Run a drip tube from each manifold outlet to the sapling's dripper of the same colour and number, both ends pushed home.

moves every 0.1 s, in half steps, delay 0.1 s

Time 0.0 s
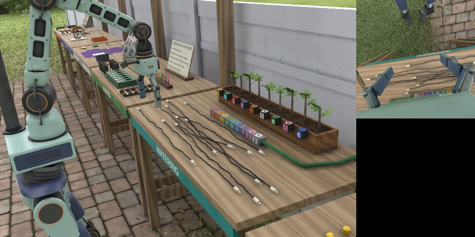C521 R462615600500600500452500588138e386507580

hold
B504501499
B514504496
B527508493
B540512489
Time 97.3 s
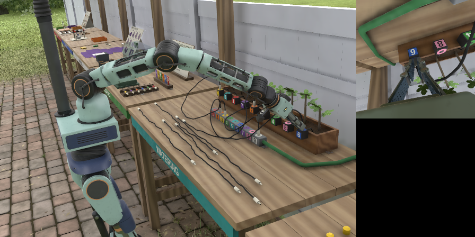C521 R610653604564571529461497592011e486568585

R496530501499498508500
R500502500500498500500
R502494501501500498500
R502494501501500498500
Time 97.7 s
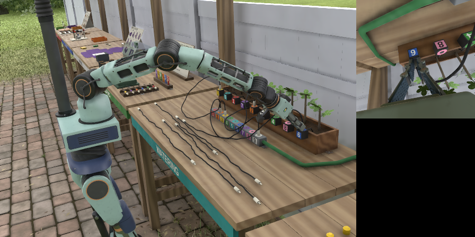C521 R610653604564571529461498592010e485566585

hold
hold
R502494501501500498514
hold
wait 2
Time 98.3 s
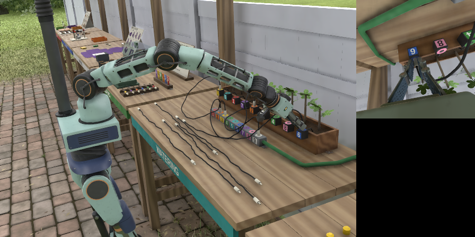C521 R610652604565570529461498592019e485566585

R490494497
R478478491
R463462486502500501500
R447452483503504505500
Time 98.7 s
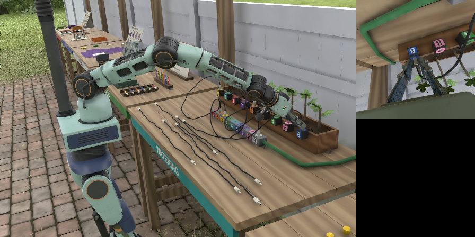C521 R609651604565570530461498592024e483563583

R440450489505510512500
R442454498510516520500
R443464507512520527500
R441468513514522530500
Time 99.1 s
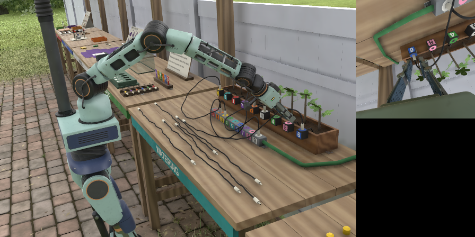C521 R597641601563573528466493594024e475547583

R439472520514522530500
R435476525514522530500
R433480531514522530500e477458551
R431484539514524530500e475460551
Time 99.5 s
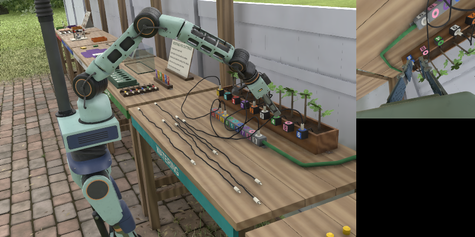C521 R585634604551581527484478596024e470536592

R428488546512524529500
R425494550512522529500
R423496555514522530500
R425500558514522530500
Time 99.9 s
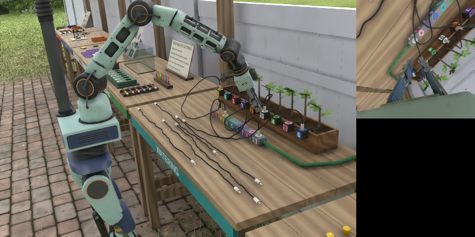C521 R569631613539588527507468594024e464528602

R424504562514522530500
R422508567514522528500
R421510569512522527500
R422514574512522527500
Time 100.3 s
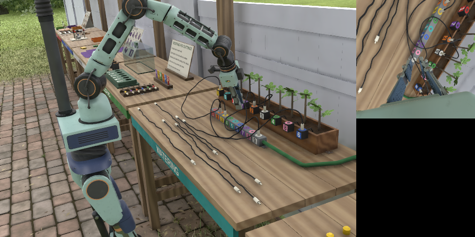C521 R550631627523592532533462586024e458522608

R424520574514522528500
R424522574514522528500
R423526576514520530500
R426528579512520527500
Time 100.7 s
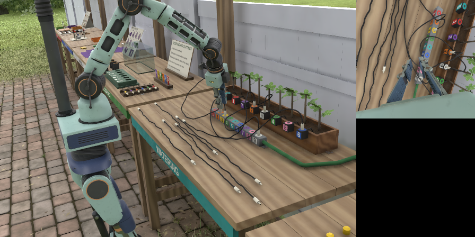C521 R536634641513592537552462577024e454520613

R429530576512522527500
R432532575512522527500
R434536575514522528500
R433542577514522528500
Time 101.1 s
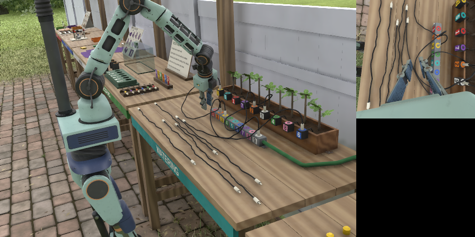C521 R518642660500589546573469561024e454520617

R439544571515522526500
R444544570515522526500
R449546566514522528500
R455548561512522527500
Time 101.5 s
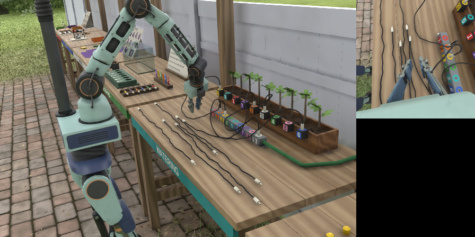C521 R504651676491582556587480545024e460524620

R461552555514522528500
R468554548514522528500
R480548538510518520500
R486540529507512511500
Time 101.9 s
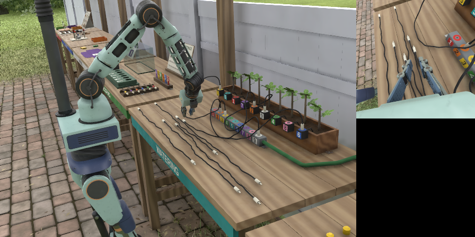C521 R496661687485575564595493530024e470534620

R492528518
hold
R500502500500500500500
hold
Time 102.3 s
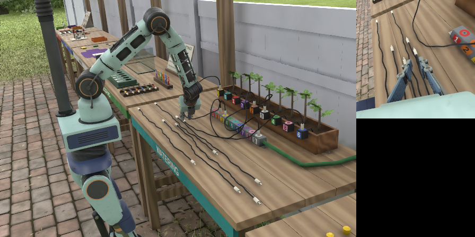C521 R494669693484571569597500523024e475540620

hold
hold
R493504527500496500482
R488508557500494500500
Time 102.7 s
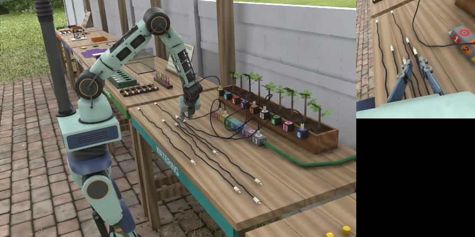C521 R494669693484571569597500523024e475540620

R483514585500490500500
R480520596500486500500
R479526584500488500500
R484528562500492500500
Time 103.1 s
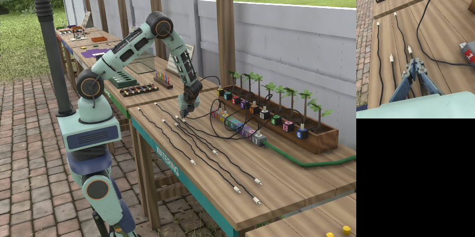C521 R490672712477571567595500532003e477545630

R492526533
R497520510
R489510496
R480506491
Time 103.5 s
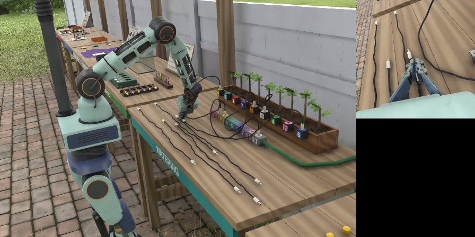C521 R488677718476571567594500534002e478551636

R474506490
R472504489
R480504491
R491502495
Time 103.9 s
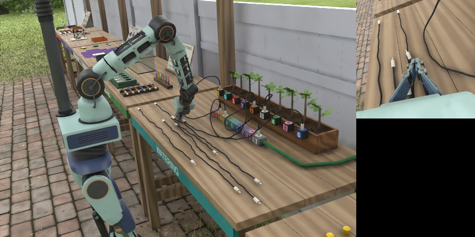C521 R483677716476570567594500533002e479550634

R499490497
R504474495498500499522
R519464474
R532464447
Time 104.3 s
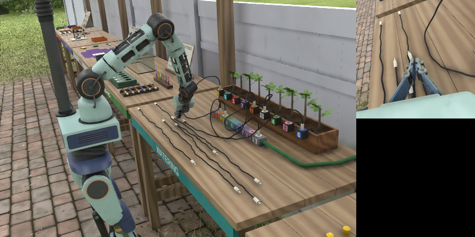C521 R483673715477571566594500534005e477547634

R545474426
R548488417
R542496429
R531500449
